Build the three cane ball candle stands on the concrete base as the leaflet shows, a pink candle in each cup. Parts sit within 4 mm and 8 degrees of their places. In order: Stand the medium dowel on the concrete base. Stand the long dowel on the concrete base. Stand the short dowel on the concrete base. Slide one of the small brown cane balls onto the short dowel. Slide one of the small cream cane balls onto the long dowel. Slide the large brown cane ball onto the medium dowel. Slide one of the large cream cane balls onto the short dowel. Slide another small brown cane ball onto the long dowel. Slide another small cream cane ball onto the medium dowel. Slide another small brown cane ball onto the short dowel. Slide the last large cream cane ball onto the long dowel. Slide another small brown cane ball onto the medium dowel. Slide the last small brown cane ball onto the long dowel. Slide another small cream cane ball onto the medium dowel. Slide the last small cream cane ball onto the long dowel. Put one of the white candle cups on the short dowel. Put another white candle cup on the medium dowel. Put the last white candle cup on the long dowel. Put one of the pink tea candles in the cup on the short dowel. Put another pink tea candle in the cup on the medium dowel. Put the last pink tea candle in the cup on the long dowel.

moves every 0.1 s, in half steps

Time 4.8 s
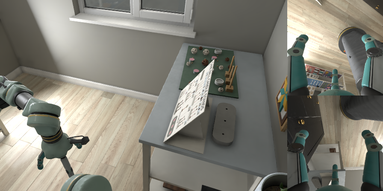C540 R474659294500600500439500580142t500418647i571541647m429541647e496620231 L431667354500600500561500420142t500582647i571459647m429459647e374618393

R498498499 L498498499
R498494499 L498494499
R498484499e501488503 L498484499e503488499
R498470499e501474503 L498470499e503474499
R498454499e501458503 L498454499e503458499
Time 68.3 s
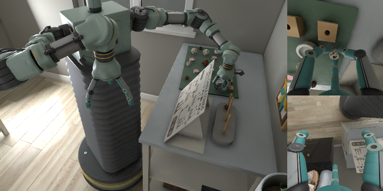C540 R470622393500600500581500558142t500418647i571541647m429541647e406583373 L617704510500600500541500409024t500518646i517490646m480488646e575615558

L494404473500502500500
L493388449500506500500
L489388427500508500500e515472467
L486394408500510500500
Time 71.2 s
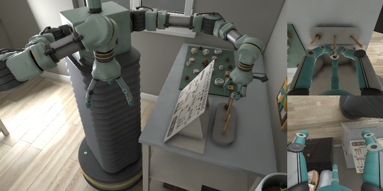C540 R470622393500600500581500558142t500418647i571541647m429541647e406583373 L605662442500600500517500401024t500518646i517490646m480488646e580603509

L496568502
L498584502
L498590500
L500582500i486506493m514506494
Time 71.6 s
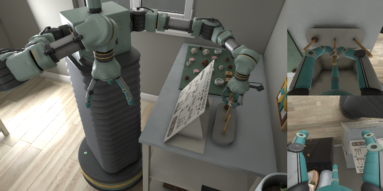C540 R470622393500600500581500558142t500418647i571541647m429541647e406583373 L605677442500600500517500401024t500518646i517490646m480488646e580611508

L498568500
L498548502
L496530502
L496514502
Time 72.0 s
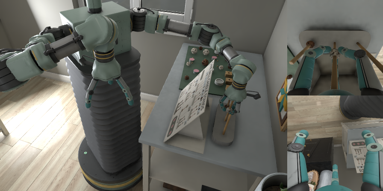C540 R470622393500600500581500558142t500418647i571541647m429541647e406583373 L606687442500600500517500401024t500517646i517490646m480488646e579616507

hold
hold
hold
Lt500493497i489505495m510505496
L498494502t500498499i496502499m504502499
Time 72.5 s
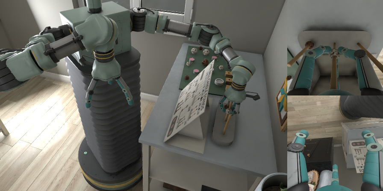C540 R470622393500600500581500558142t500418647i571541647m429541647e406583373 L606688442500600500517500401024t500517646i517490646m480488646e579617507

L498492502t500501500i501500500m499500500
Lt500502500i502499500m498499500
L496492502t500503500i503498500m498498500
L496492502t500504500i503498500m497498500
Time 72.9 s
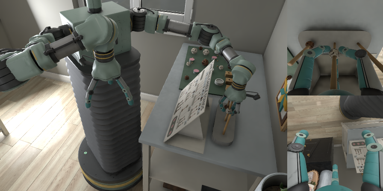C540 R470622393500600500581500558142t500418647i571541647m429541647e406583373 L606687442500600500517500401029t500520647i519489647m478487646e579617507

L498478500t500514500i510494500m490494500
L498462500t500521500i516491500m483491500
L498426500t500520500i516491500m484491500
L496398502m491495500
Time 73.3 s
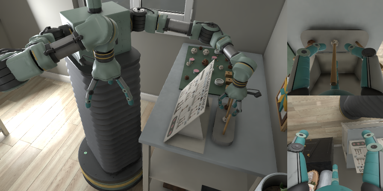C540 R470622393500600500581500558142t500418647i571541647m429541647e406583373 L606682442500600500517500401063t500539647i533481647m464479647e579614508

L498380504
L501384510t500502500
L511404533
L522428562
